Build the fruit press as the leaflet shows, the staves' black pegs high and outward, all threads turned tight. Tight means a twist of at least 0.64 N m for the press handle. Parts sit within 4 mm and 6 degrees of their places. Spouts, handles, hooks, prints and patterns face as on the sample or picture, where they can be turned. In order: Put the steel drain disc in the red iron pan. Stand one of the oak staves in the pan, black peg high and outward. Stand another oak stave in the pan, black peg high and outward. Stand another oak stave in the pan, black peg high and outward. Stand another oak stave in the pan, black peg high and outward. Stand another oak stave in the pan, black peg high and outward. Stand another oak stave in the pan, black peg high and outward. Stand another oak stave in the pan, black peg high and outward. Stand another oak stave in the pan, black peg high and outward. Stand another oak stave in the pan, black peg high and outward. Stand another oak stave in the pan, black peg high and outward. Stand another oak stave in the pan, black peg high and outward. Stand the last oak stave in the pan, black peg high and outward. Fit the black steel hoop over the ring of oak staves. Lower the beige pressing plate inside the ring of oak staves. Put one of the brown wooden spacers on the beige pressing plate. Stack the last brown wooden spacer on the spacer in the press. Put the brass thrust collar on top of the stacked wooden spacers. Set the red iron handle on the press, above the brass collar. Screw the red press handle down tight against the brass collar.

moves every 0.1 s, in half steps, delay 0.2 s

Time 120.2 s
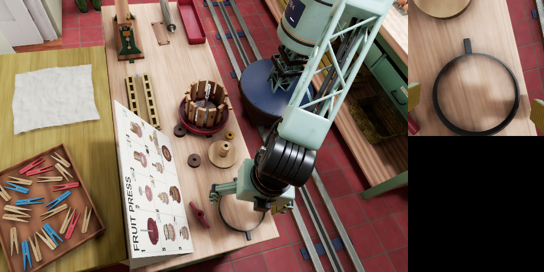C560 R552695300500600500599500486170e589541387

R500518500
R500516500500500500467
R500510500
R500506500
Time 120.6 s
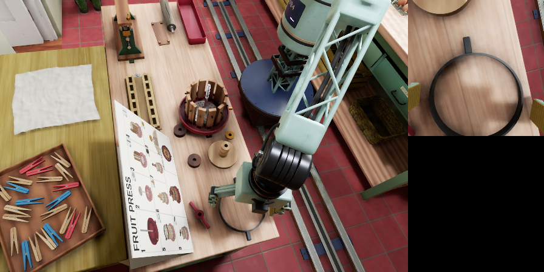C560 R552700300500600500599500487170e589544387

hold
hold
hold
hold
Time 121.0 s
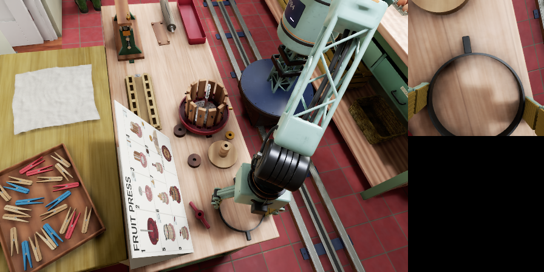C560 R552701300500600500599500487147e589546386

R500474500
R500444506
R499414525500498500500
R496406549
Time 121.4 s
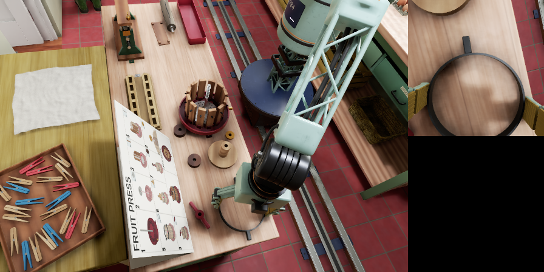C560 R552698300500600500599500487147e589544387

R495414575501498499500
R493428590
R488442600504498499500
R485442603506498497500
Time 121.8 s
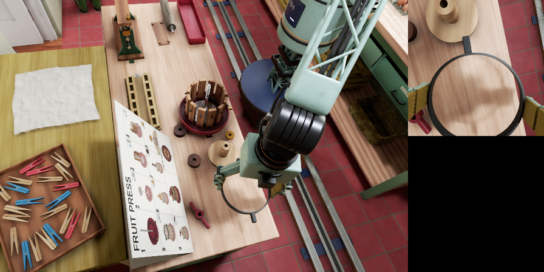C560 R551681311499600498599501488147e590524395

R481442601506498497500
R478442598506498497500
R472442598
R468442596
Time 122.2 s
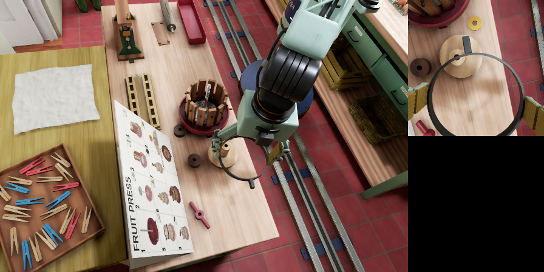C560 R548669332499600498599501489147e588504407

R463444596506498497500
R460444596
R456442594504498499500
R452442590
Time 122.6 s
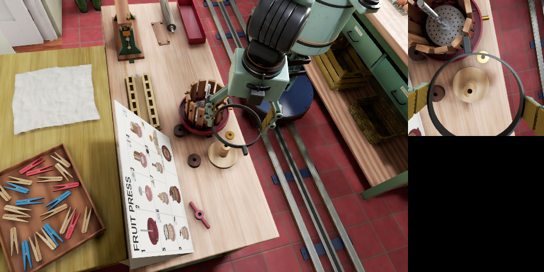C560 R541657352500600498600500491147e585489421

R447444588506498500500
R443448586
R442468585504498499500
R444496578503498500500
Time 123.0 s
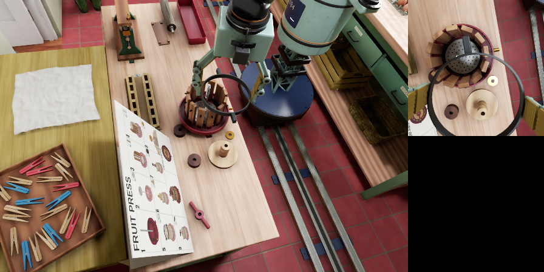C560 R531646371500600499600500492147e581478436

R461550552
R482588522503498503500
R496596501503498503500
R501574499
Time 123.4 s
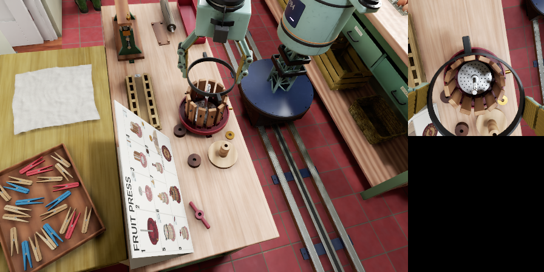C560 R522649384501600499600499493147e574475445

R501544499
R501528499500498500500
R501510501500498500500
R500504500
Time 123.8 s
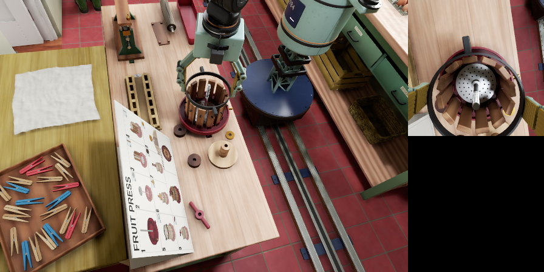C560 R522663384500600500600500494147e569484438

hold
hold
R500500500
R500504500
R500508500
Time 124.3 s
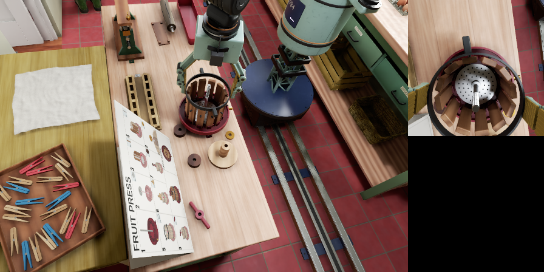C560 R522665384500600500600500495147e568485437

R500508500
R500508500
R500510500
R500512500
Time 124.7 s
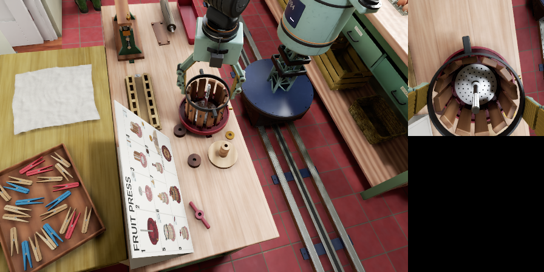C560 R522666384500600500600500495147e568486436

R500510500
R500510500
R500510500
R500510500
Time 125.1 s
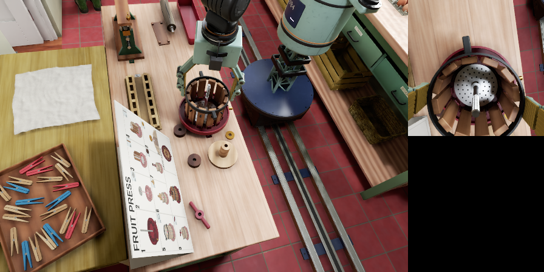C560 R522669384500600500600500495147e567488435

R500508500
R500510500
R500510500
R500508500
